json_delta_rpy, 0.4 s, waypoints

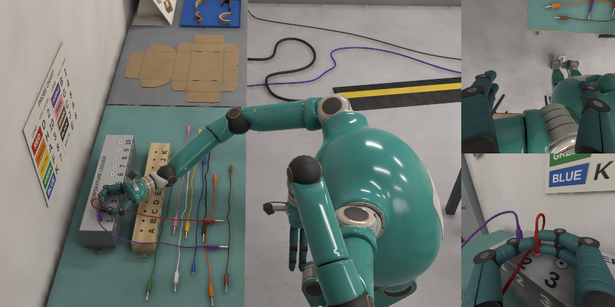R 793 -4 111, 80 60 0, 60 -80 3, 4, tips 0 -12 130, 12 8 131, -12 9 131. L 223 291 349, 0 0 -100, 0 -100 0, 126, tips 0 75 145, 12 -74 147, -12 -74 147. Base. Camera 349 1159 1449, 3 -73 -69, -100 -4 0

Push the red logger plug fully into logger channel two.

{"right": {"position": {"x": 0.2, "y": 1.3, "z": 0.2}, "rotation": {"roll": -0.2, "pitch": 0.0, "yaw": 0.1}, "grip": 0.18, "thumb": {"thumb_x": 0.0, "thumb_y": -8.9, "thumb_z": -0.1}, "index": {"index_x": 0.0, "index_y": 11.6, "index_z": -0.2}, "middle": {"middle_x": 0.0, "middle_y": 9.7, "middle_z": -0.1}}, "left": {"position": {"x": 0.5, "y": 0.2, "z": -0.4}, "rotation": {"roll": 0.2, "pitch": -0.2, "yaw": 0.0}}, "base": {"forward": 0.0, "left": -0.4, "turn_left": 0.0}}
